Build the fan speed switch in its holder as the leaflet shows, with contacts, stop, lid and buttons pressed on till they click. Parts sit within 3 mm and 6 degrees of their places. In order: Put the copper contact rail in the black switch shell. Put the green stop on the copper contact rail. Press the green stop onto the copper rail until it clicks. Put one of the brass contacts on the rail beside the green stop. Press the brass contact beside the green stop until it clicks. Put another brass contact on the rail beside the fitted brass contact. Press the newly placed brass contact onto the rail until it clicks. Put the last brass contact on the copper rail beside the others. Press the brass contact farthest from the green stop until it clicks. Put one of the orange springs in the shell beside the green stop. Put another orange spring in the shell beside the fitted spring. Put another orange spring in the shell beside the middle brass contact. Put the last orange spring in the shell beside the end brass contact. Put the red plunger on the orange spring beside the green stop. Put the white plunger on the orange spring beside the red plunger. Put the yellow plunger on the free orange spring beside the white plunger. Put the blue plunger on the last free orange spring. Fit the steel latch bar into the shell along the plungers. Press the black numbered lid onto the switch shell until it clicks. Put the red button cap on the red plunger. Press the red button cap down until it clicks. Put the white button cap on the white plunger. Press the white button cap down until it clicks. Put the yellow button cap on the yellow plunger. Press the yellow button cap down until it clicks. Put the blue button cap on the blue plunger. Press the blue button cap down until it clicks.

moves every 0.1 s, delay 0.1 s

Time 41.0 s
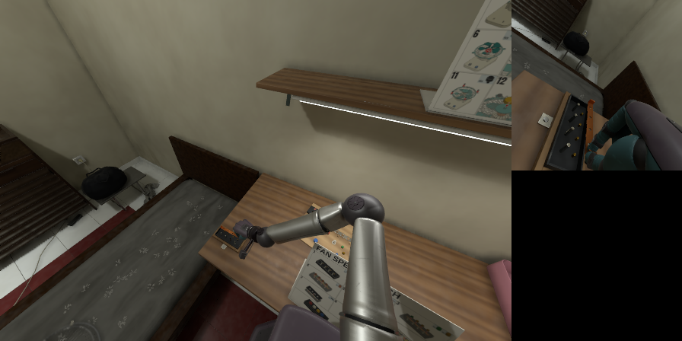C544 R481708350486598514425480563000t515539624i517551625m506545563r490543555l478542550e575603317

R500509498
R500505499
hold
hold
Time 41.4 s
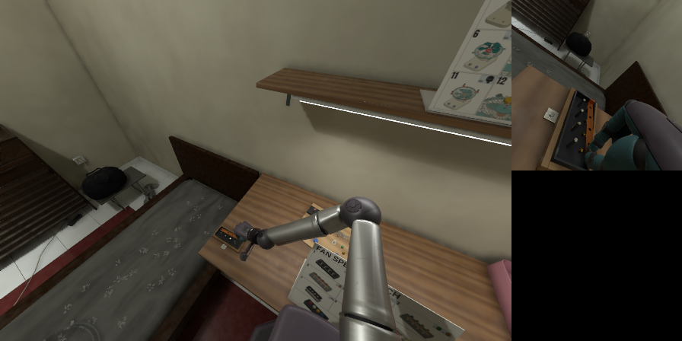C544 R481712349486598514424480562000t515539624i517551625m506545563r490543555l478542550e576607318

hold
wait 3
R500500498499500501500
R500501498
R501502498
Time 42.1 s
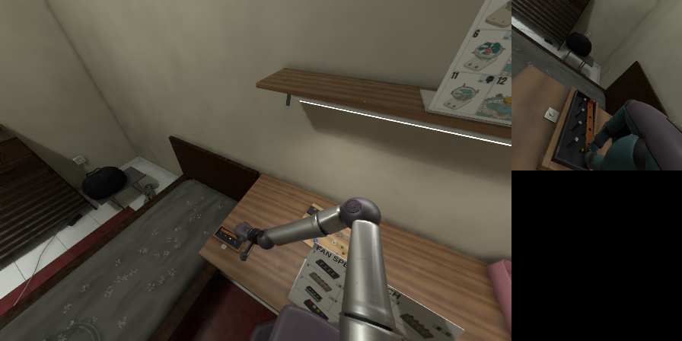C544 R481712349485598514424480562000t515539624i517551625m506545563r490543555l478542550e576608318

hold
R501501499
R501501500
R500501499
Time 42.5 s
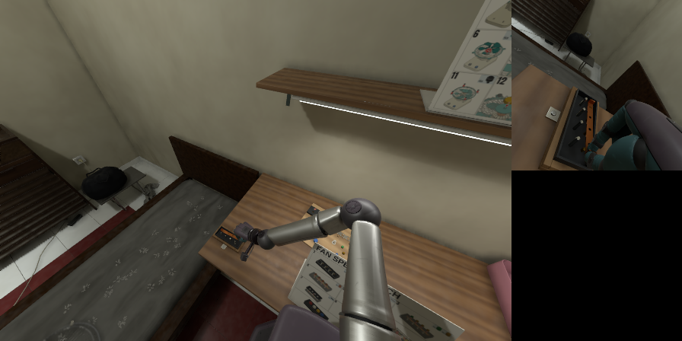C544 R481713349485598513424480562000t515539624i517551625m506545563r490543555l478542550e577609318

R500501498
hold
R500500498
R500500499
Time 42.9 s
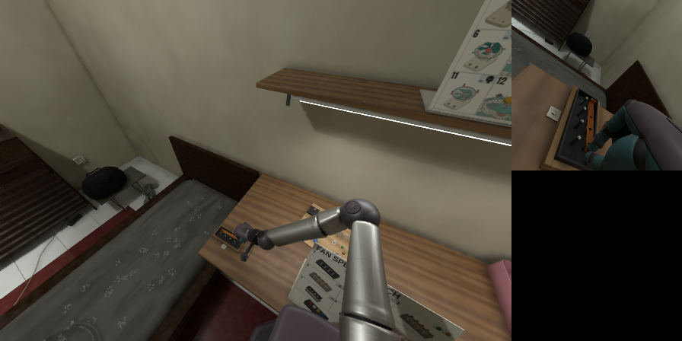C544 R481714349485598513424480562000t515539624i517551625m506545563r490543555l478542550e577610318

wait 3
R501499499499500500500
R501499500496500501500
R501500500495500501500
hold
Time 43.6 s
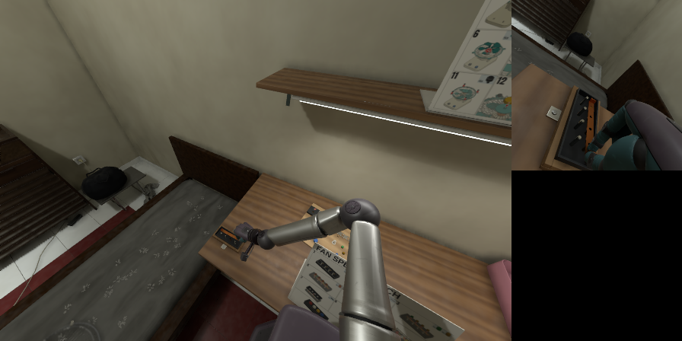C544 R481714349485598512424481562000t515539624i517551625m506545563r490543555l478542550e576609318

R500502499497499498500
R499502499496499495500
R499503500495500492500
R499502500494500489500
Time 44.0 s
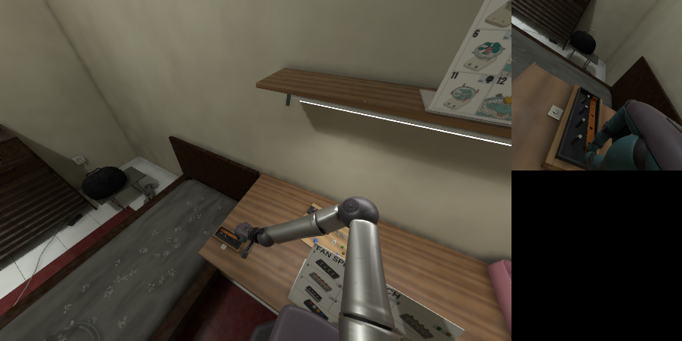C544 R481715349486599507424485563000t516539624i517551625m506545563r490543555l478542550e573607319

R499502499494500488500
R499500500494500489500
R499499500495500492500
R500498500497500495500
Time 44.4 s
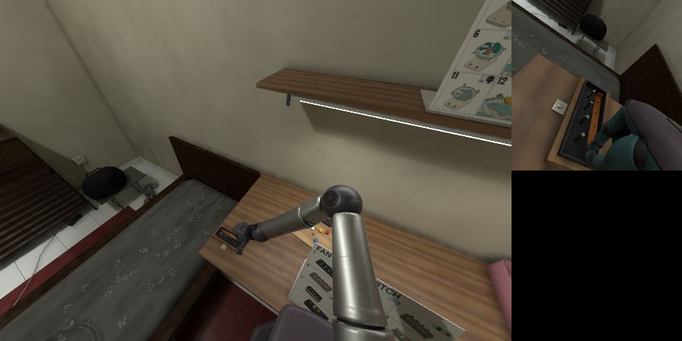C544 R481716349498600500422498563000t515540624i517551625m506545563r490543555l478542550e557594319

hold
R500499499
hold
hold
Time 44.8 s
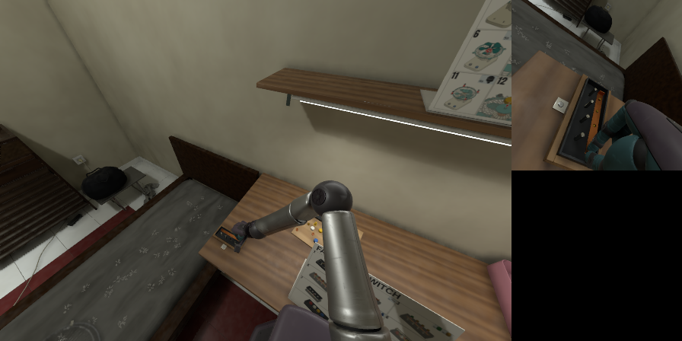C544 R481716349502600497422503563000t516539624i517551625m506545563r490543555l478542550e550590318

Rt502506498i501494498
Rt500502499i500498499
Rt500499500i500501500
Rt500497500i500503500
Rt500495500i500505500
Rt500492501i499509500m500499505r500498504l501498504
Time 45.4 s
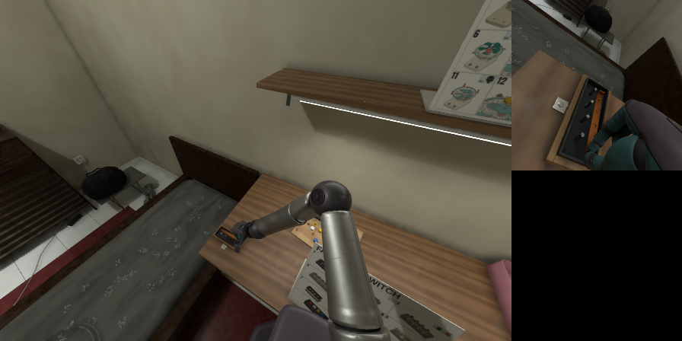C544 R481716350502600498422503563000t516538624i517553626m506545563r490543555l478542550e549590318

Rt499491501m500499504r500499503l500499503
Rt499490501i499504500m500499508r500498506l501498505
R501499498t499490501i499501500
R502495498t499489502m500501504l500500502
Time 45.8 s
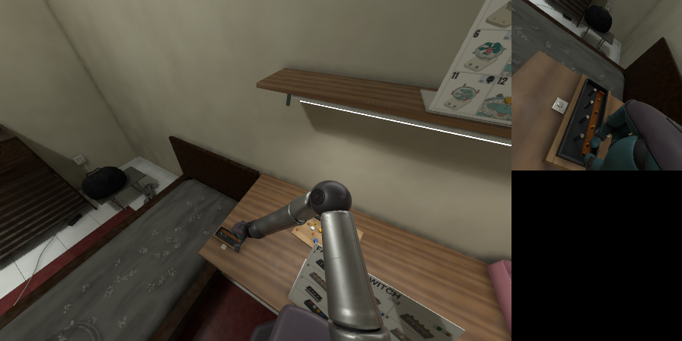C544 R481716350502600498422503563002t516535623i516561625m506543568r490541559l478540554e549590317

R502490498t499490502m500500502r500500502l500500502
R500487499t500502501m500500502r500500502
R500487498t500507500
R500490498m500500502r500500502l501500502
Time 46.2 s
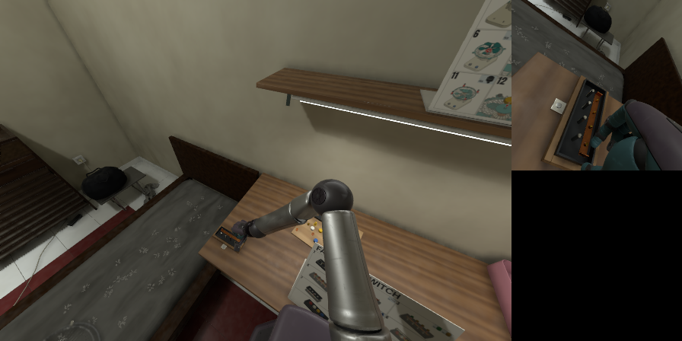C544 R481713350502600498422503563011t515527625i516561625m507543573r490540564l478539557e549587316

Rr500500502
hold
hold
hold
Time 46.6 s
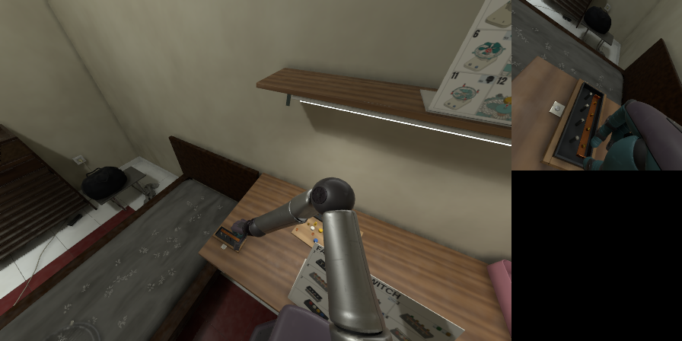C544 R481711349502600497422504563005t515532625i516561625m507543574r490540566l479539559e549585316

R505490502t500497500i499503500
R513482506501499500500
R527479513501497500500
R541483520500495500500i500501500
R555489527500493500500
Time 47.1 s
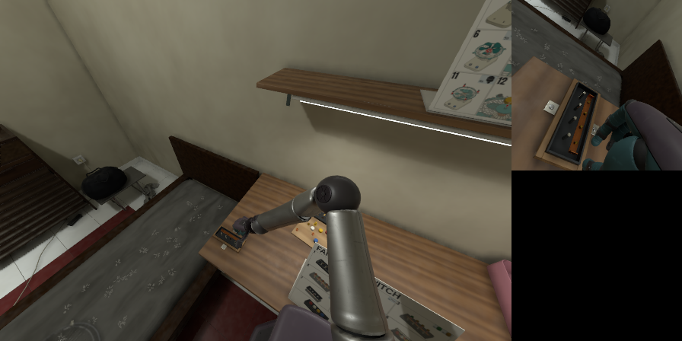C544 R484707351503600498422503562009t515530625i515564625m507543574r490540566l479539559e551582314

R565494532500491501500
R572497533500490501500e550509495
R576498532500490501500
R577498529500490500500
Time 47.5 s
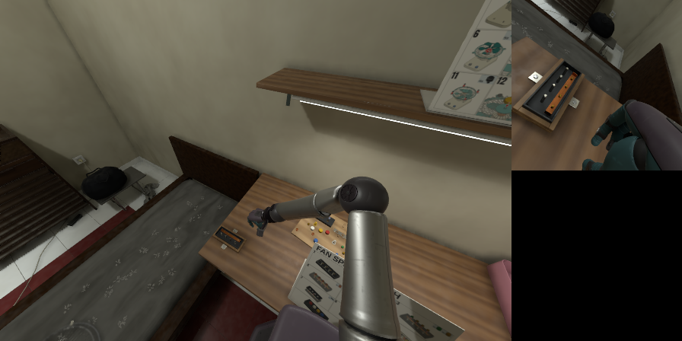C544 R507704363502600498416503553009t515529625i515564625m507543575r490540566l479539559e570582312

R578498527501490500500
R579499524501490500500
R580500520500490501500
R581499516500490501500
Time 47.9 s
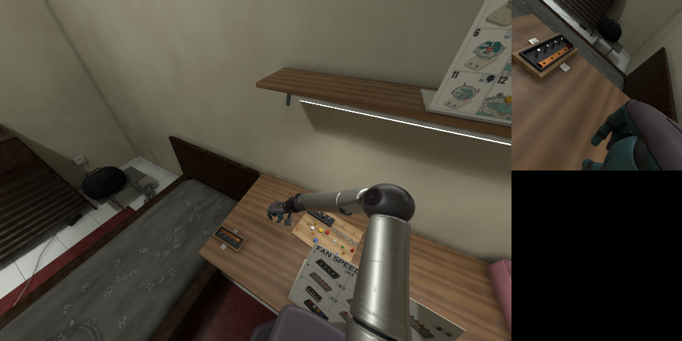C544 R529704372502600499411502545009t515529625i515564625m507543575r490540566l479539559e580586310

R581499511500490500500
R582499504500490500500
R581499495500490500500e530516488
R580499484500490501500e531513484
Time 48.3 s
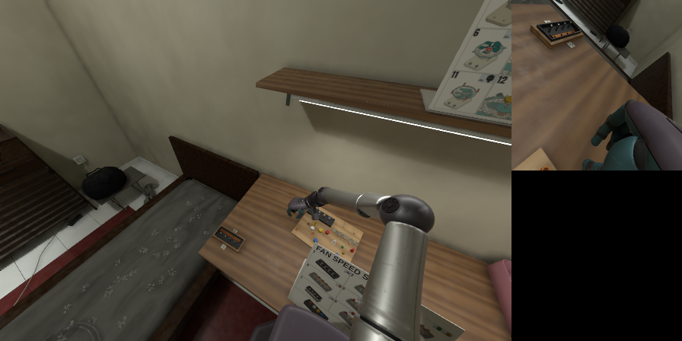C544 R555704376502600500406502534009t515529625i515564625m507543575r490540566l479539559e592592306

R577499474500490501500
R573500463500490500500
R568500455500490500500
R561500450500490500500
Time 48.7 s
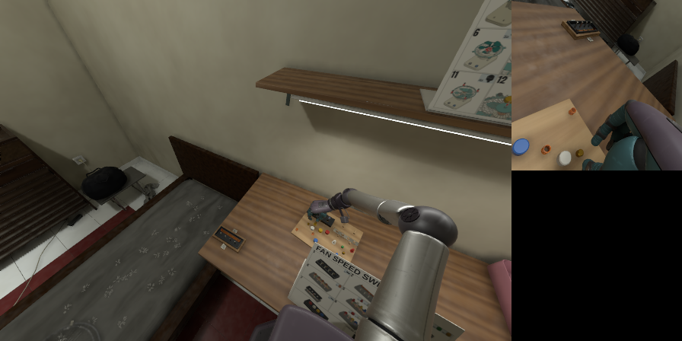C544 R581704370501600500403501523009t515529625i515564625m507543575r490540566l479539559e603595300

R555501449500490500500
R548504453500491500500
R541507458500493501500
R532511466499494501500
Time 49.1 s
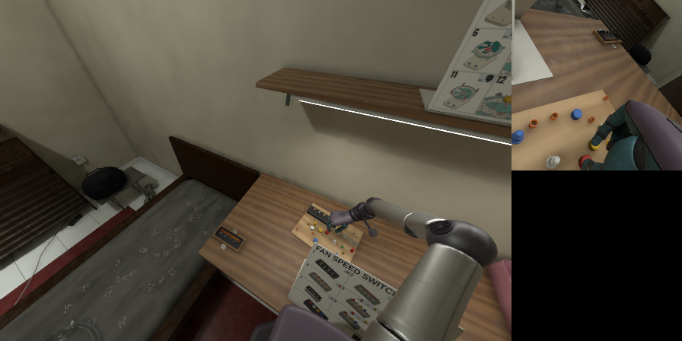C544 R601704354501600501401501512009t515529625i515564625m507543575r490540566l479539559e612594290

R525514473499495500500
R516514483
R509513490500498500500
R503508495
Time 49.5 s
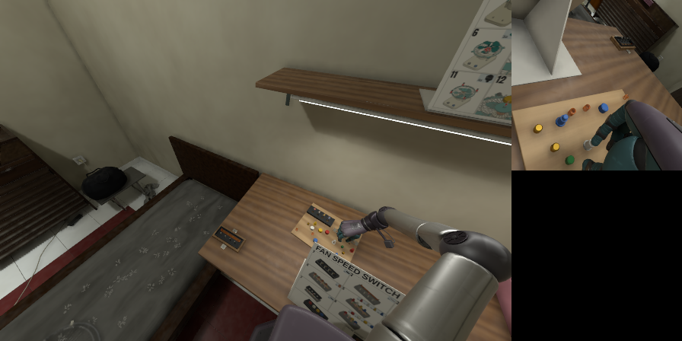C544 R610708345500600500400500505009t515529625i515564625m507543575r490540566l479539559e617597286

R501504498500499500500
hold
R500500499
hold
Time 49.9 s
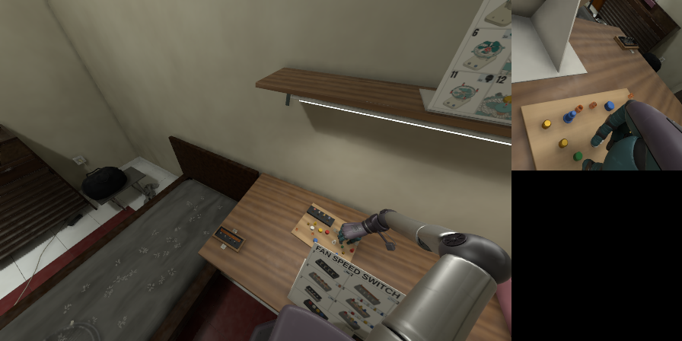C544 R611711344500600500400500504009t515529625i515564625m507543575r490540566l479539559e618599286

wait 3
R499499500
hold
hold
R499506498
R499513496
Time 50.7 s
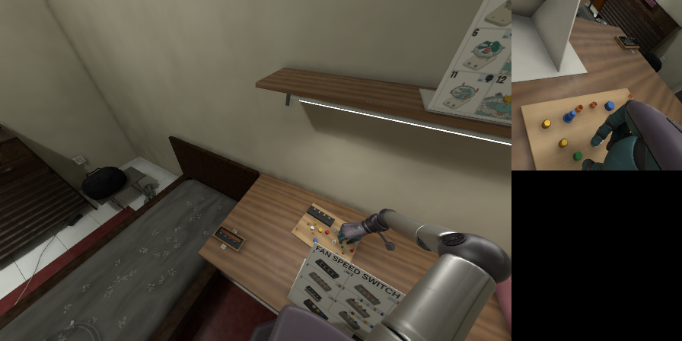C544 R611711344500600500400500504009t515529625i515564625m507543575r490540566l479539559e618599286

R499518496
R499518497
R500514498
R500510499
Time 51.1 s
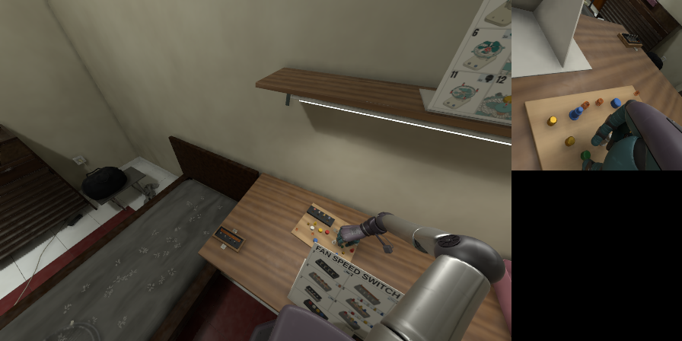C544 R611716343500600500400500504009t515529625i515564625m507543575r490540566l479539559e618602287

R500506499
hold
hold
hold
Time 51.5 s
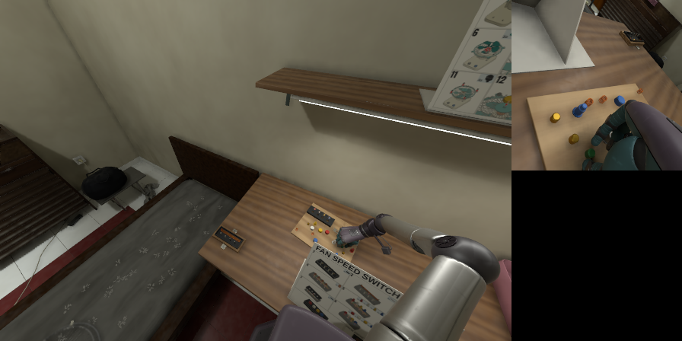C544 R611719343500600500400500504009t515529625i515564625m507543575r490540566l479539559e618604287

Rt500506500i500495500
hold
Rt500506500i500495500
Rt500506500i500495500
Rt500502499i500498499
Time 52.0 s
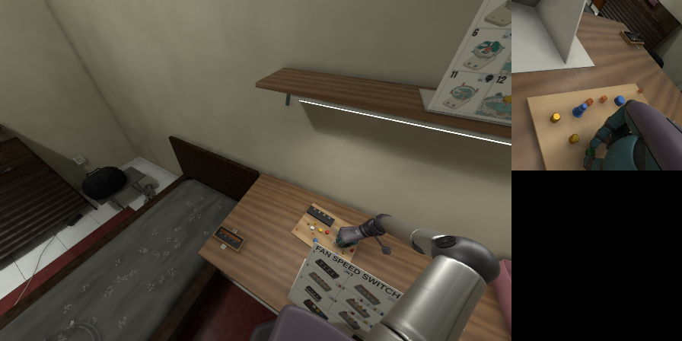C544 R611719343500600500400500504002t515535625i516560626m507543574r490540566l479539559e618604287

Rt501504498i501495498m500500498r500500499l500500499
Rt501504498m500500497r500500497l500500497
R499497499t501507499i501494499m500500497
R499494499t500507499m500500497r500500497
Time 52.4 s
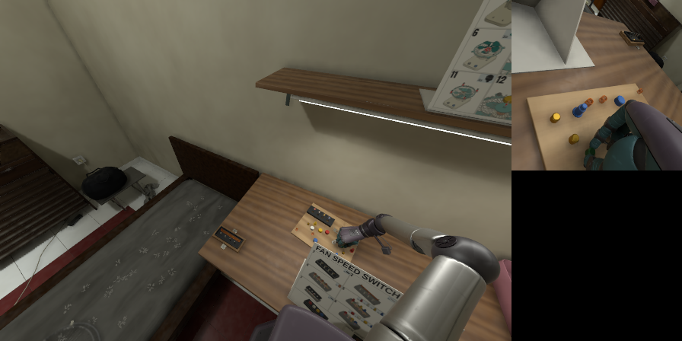C544 R611719343500600500400500504001t515535624i516558625m507544572r490540564l478539557e618604287

R499486499
R498478501t500506498m500500497r500501498l501501499
R493467505500501500500e493475500
R484459512500503500500
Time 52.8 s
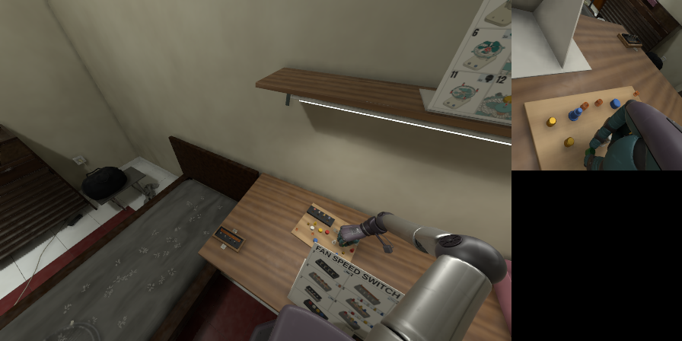C544 R610713343500600500400500504000t515536625i516559626m507544569r490541561l479540556e618599286

R470456523500504500500
R456459534500506501500
R445465541500506501500
R438471544500507501500
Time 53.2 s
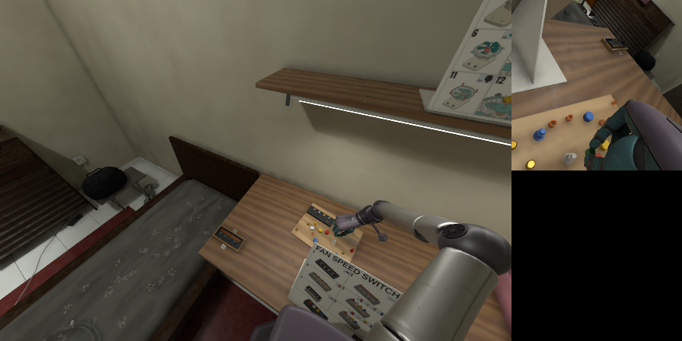C544 R598699353500600500401500510000t515536625i516559626m507544568r490541561l479540555e611590289

R433477542500507501500
R430482539501507501500
R426486534501507501500
R423490530501507501500e466492524
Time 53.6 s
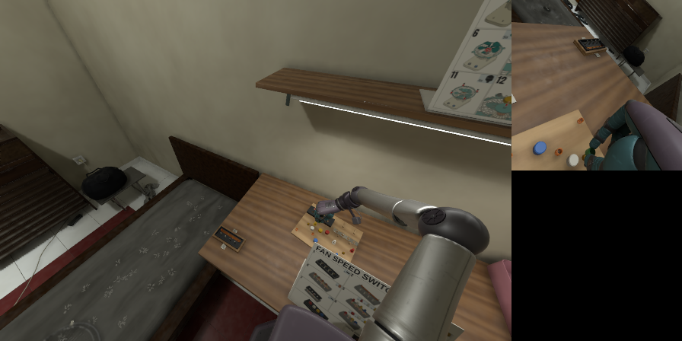C544 R575693367499600500402499518000t515536625i516559626m507544568r490541561l479540555e602586297

R421497523501507501500
R419502516501507501500
R419509508501507501500
R419513502500506501500
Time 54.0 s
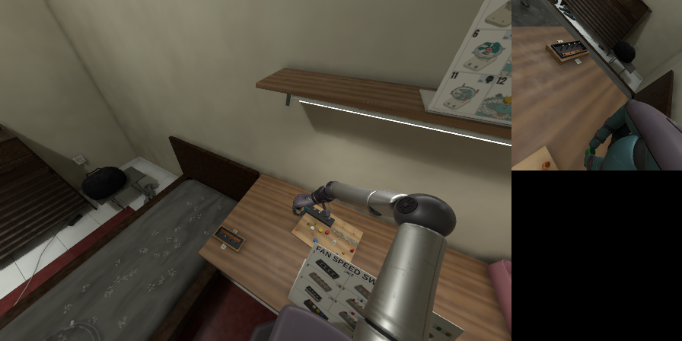C544 R552693373498600500403498525000t515536625i516559626m507544568r490541561l479540555e593584302

R420516497500506501500
R420518493501507500500
R420517490501507500500
R420515489501507501500
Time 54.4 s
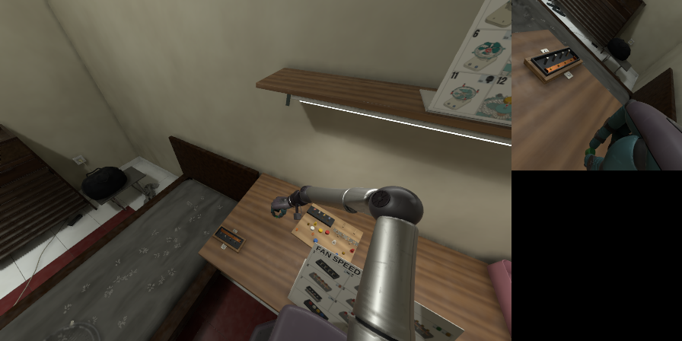C544 R525698373498600500405498532000t515536625i516559626m507544568r490541561l479540555e582586309

R419513489501507501500
R419511488501507501500
R418508488501507501500t502505499
R419506487501506501500
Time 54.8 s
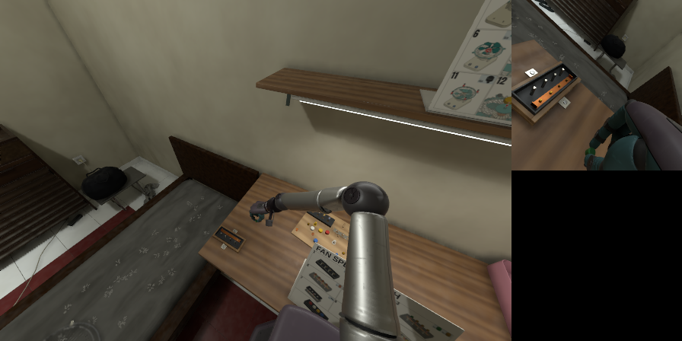C544 R499703369497600501408497540000t515536625i516559626m507544568r490541561l479540555e568588314

R421504487501506501500
R425503487501506500500
R433506488501506500500
R443510489501505500500
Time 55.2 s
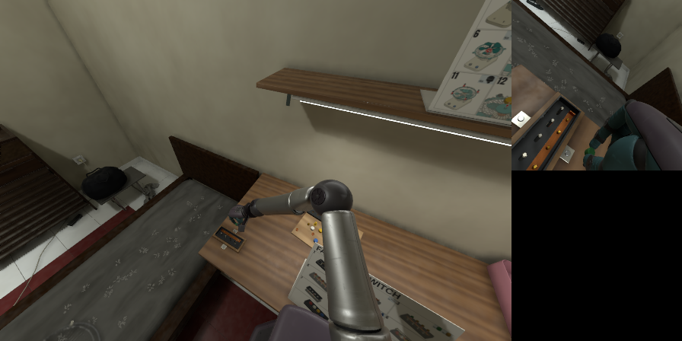C544 R473705365497600501411496546001t516535625i516558626m507544568r490541561l479540555e549589317

R458517491501504501500
R472521494501503501500
R485520496t500506498i501494498
R493517497
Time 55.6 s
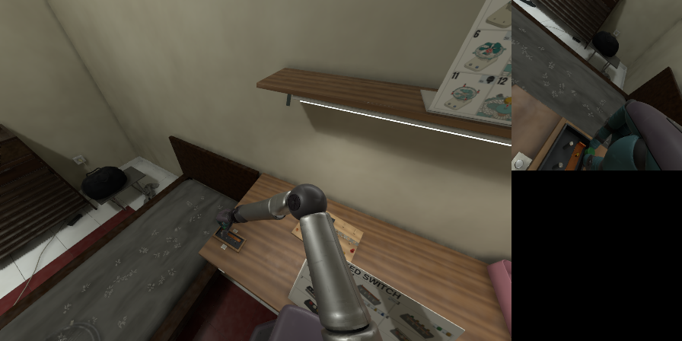C544 R459711363496600502413496550001t516535625i516558626m507544568r490541561l479540555e535593317

R498510498
hold
hold
hold
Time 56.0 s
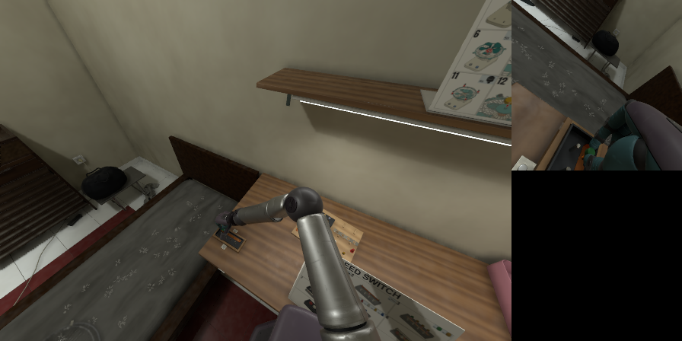C544 R458714363496600502414495550000t516535625i516558626m507544568r490541561l479540555e534597318

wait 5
R501499499
hold
hold
R501499498
R502499498
R503500498
R503502499
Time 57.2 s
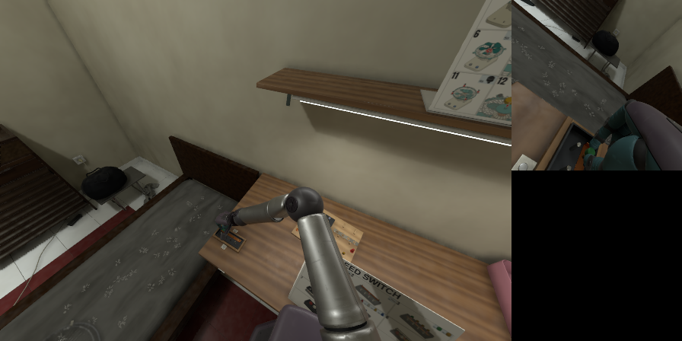C544 R458714363496600503414495550000t516535625i516558626m507544568r490541561l479540555e535597318

R502505499
R501506499
R500506499
R500504499t499506499
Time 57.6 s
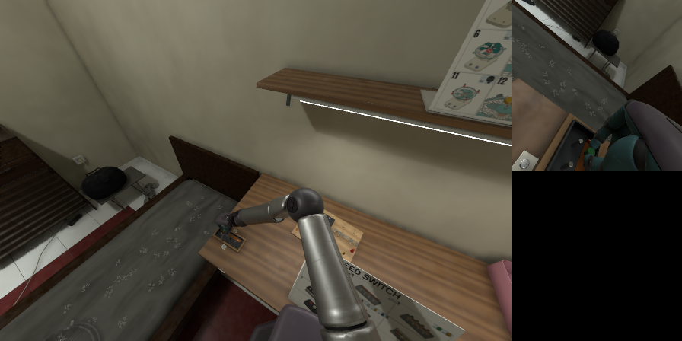C544 R459716363496600502414495550000t516535625i516558626m507544568r490541561l479540555e535599319

R500502498
hold
hold
hold
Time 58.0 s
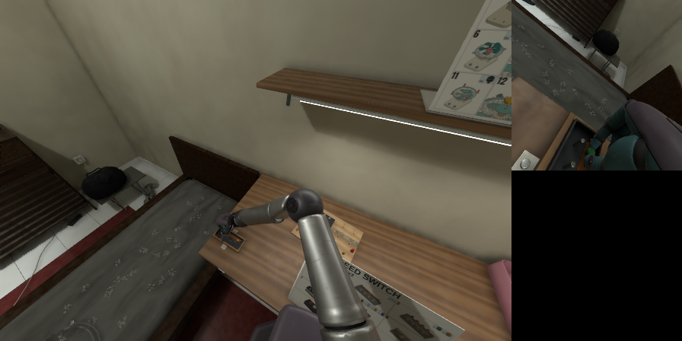C544 R459717363496600503414495550000t515535625i516558626m507544568r490541561l479540555e535600319

hold
Rt500503499i500497499
Rt500499500i500499500
Rt500498500i500502500
Rt500496500i500504500
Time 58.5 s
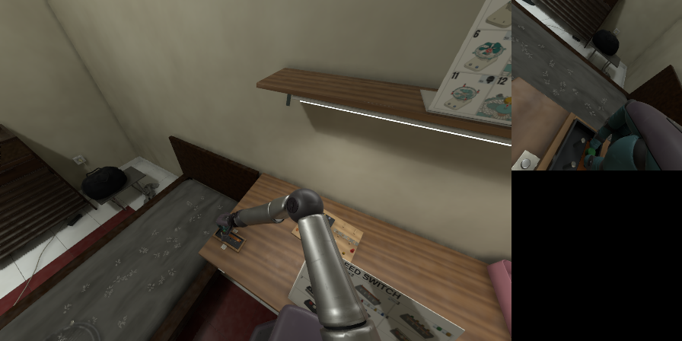C544 R459717363496600503414495550002t514534625i516558626m507544568r490541561l479540555e535600319

Rt500496500i499505500
Ri499505500
hold
Ri499505501
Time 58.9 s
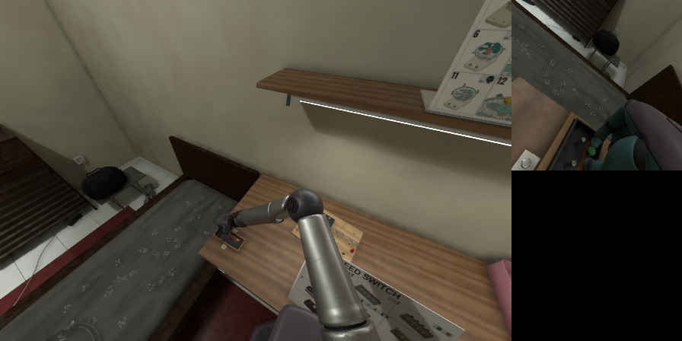C544 R459717363496600502414495550007t514530625i516560625m507544568r490541561l479540555e535600319

R500496499499500498500
R499490500498500496500i499505501
R501487499498501496500i499505501
R506489497498500497500i500504501
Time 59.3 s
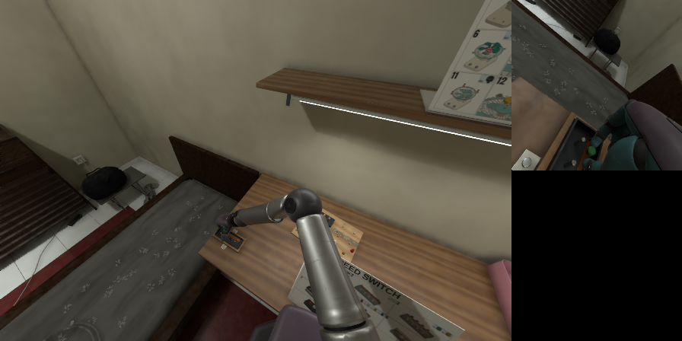C544 R459716362498600501413498550009t514530625i515564626m507544568r490541561l479540555e530596317

R511495494i500499500m500500502r500500501l500500501
R511498494t500501499i500497499r500500502l500500502
R508501495500500500500i500496499m500500502
R503503497m500500502r500500502l500500502
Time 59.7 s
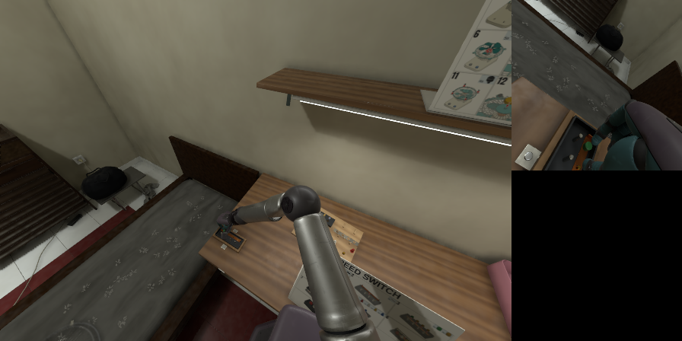C544 R462714361500600499414501550008t514531625i515564626m507543570r490541562l479540557e532594317

R501506499m499500502r500500502
R500509500m499500502r500500502l500499501
R499510500m500500502l500499501
R500512500t501501500m500500502r500499501
